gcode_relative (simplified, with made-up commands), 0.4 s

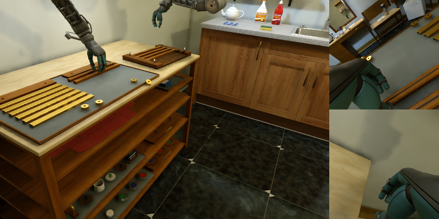R 364 -292 974, 0 0 -100, 100 0 0, 26, tips 15 27 124, 24 67 125, 6 67 125, -10 40 66. L 79 359 863, -1 1 -100, 95 30 -1, 26, tips 15 -26 124, 24 -67 125, 6 -67 125, -10 -40 66. Base. Camera -983 887 1295, 62 -60 -50, -67 -74 5

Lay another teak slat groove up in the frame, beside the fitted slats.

T1 G91 G1 X0.0 Y0.0 Z0.0 A0.0 B0.0 C0.0 S26.0
T2 G91 G1 X0.1 Y-0.1 Z-17.9 A0.0 B0.0 C0.0 S26.4
